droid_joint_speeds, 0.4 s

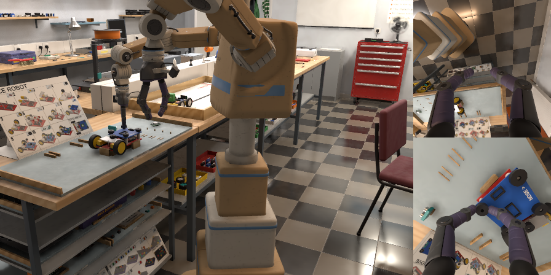R joints 88 24 -108 59 -71 7 28, 483 -291 87, 1 1 -100, -17 99 1, 19, tips 0 -17 146, 0 18 146. L joints 141 46 -123 128 -74 29 38, 308 309 301, 0 -1 -100, 63 78 0, 31, tips 0 24 146, 0 -23 147. Torso joints 609. Base. Camera 240 1385 588, -7 -95 -32, -100 7 2

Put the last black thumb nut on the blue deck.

[0.02, 0.02, 0.00, 0.05, 0.00, -0.02, 2.04, 0.97, 0.000, 0.000, 0.000, 0.000, 0.000, 0.000, 0.02, 0.00, 0.01, -0.01, -0.01, 0.02, -0.01, 0.75, 0.000, 0.000, 0.000, 0.000, 0.000, 0.000, -0.006, 0.000, 0.000, 0.000]
